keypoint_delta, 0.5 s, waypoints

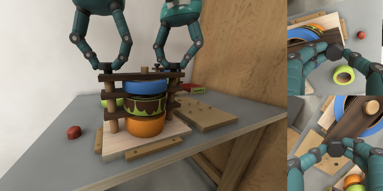R 83 -2 271, 0 100 0, -88 0 47, 25, tips 0 -22 145, 12 20 146, -12 21 147. L -79 -3 214, -1 100 -1, -100 -1 -5, 25, tips 0 21 145, 12 -21 147, -12 -21 146. Base. Head -25 18. Camera 1011, 0 32 95, 100 0 0

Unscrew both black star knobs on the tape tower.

R501499501492500478506500520t500495500i500505500m500505500 L500500501495499521505499479t500505500i500495500m500495500 B500500500
